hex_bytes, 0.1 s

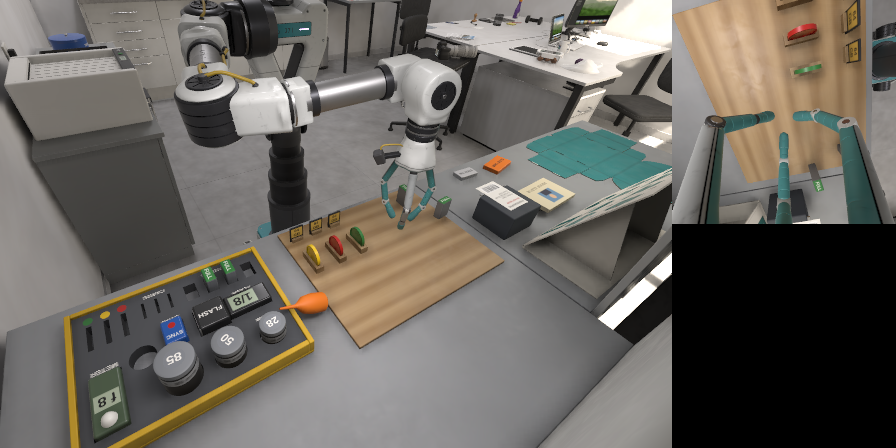R 171 486 590, -1 100 0, 18 0 98, 33, tips 0 -23 199, 19 11 199, -20 11 199. Base. Camera 598, 3 65 76, 100 -5 0

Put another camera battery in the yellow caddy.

7199148028007FD774CB5800800800800800800800800800800800800
